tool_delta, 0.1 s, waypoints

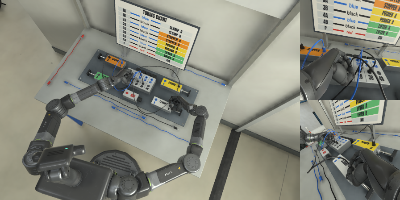R 126 1212 430, -82 56 -9, -9 3 100, 1, tips 16 34 106, 20 56 107, 6 45 62, -11 44 55, -22 42 51. L -109 1207 618, 74 67 -1, -9 9 -99, 1, tips 20 -35 106, 19 -57 108, 6 -46 63, -10 -43 56, -22 -42 51. Base. Camera 2094, 0 93 36, 100 0 0

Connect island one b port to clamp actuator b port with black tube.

R494500502499497499499t501518490i503483487m500500501r501499500l501500501 L491499502502495501499t501480488i504519487m500500499r500500500l500500499 B500500500
